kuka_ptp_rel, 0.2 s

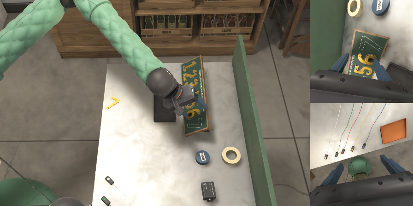R joints 108 51 -84 117 -71 102 -111, 635 -199 179, 0 0 -100, 0 -100 0, 110. L joints 118 47 -118 101 76 -61 -27, 911 284 78, 57 4 -82, -82 -7 -57, 72. Torso joints 454. Camera 852 -357 1071, -7 55 -83, 100 8 -3

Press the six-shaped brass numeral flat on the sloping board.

L: PTP_REL {A1 -0.28, A2 -0.76, A3 0.43, A4 -2.23, A5 1.03, A6 0.14, A7 -1.68}
